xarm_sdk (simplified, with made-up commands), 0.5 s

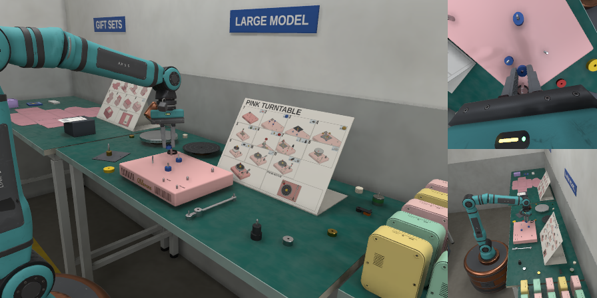R 411 373 112, 5 -16 -99, -97 -23 -1, 19. Base. Camera 579 -756 460, 2 95 -30, 100 -1 3
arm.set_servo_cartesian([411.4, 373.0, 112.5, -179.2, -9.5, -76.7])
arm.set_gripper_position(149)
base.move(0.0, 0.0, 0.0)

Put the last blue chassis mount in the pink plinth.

arm.set_servo_cartesian([360.2, 340.8, 107.9, -179.6, -9.6, -76.8])
arm.set_gripper_position(0)
base.move(0.1, 0.0, 0.0)
